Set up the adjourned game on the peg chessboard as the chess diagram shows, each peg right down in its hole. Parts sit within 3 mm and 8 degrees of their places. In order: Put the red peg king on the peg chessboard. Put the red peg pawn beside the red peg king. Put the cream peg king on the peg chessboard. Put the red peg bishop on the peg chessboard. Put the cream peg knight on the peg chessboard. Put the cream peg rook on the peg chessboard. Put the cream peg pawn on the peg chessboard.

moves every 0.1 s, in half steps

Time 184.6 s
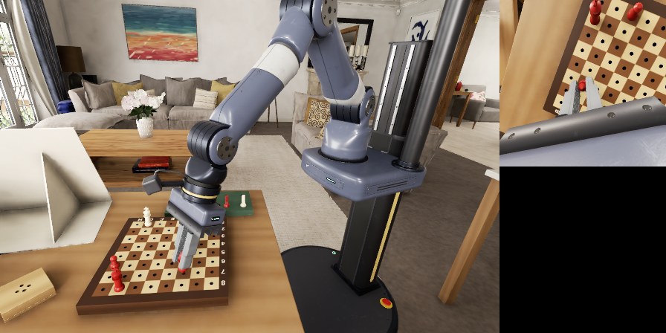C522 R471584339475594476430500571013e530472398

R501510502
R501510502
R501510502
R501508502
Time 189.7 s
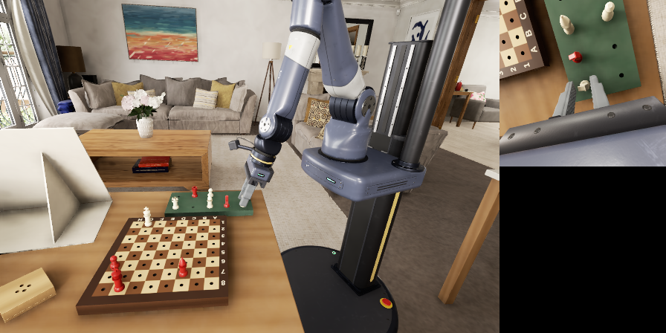C522 R498589405465593495489501599026e536453419

R501498502500500500474
hold
hold
hold
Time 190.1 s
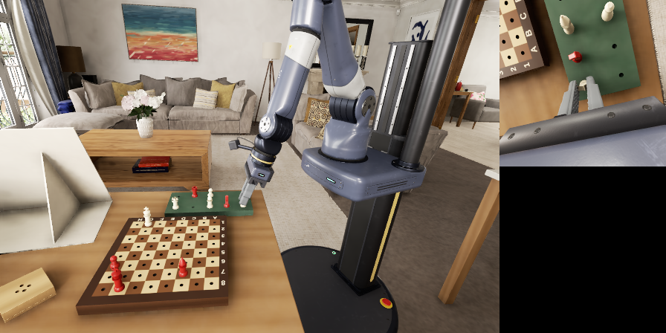C522 R498589405465593495489500599015e536452419

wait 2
R500494503
R500484503
R501474502
R503468500
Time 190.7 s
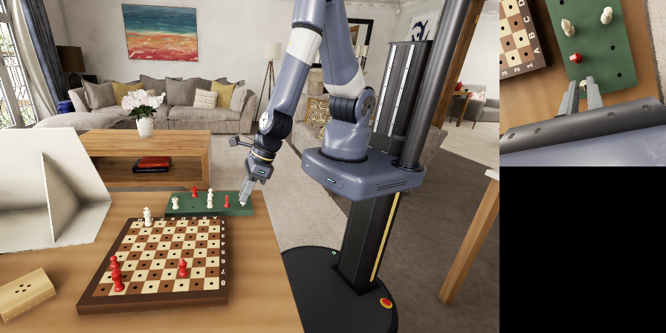C522 R498587405465593495489501599015e538450421

R503474500
R501488502
hold
hold
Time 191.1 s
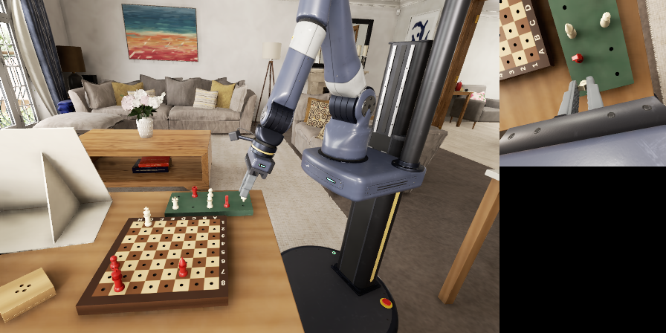C522 R498583405465593495489500599015e541448423

hold
R500494500
R500488500
R496480495500498500500
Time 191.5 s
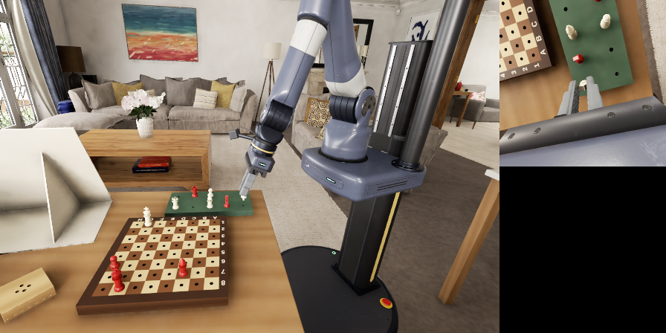C522 R498581405465593496488500599015e542447423

R490474490500494500500
R480470478500486500500
R470470465500478500500
R459474456500470500500
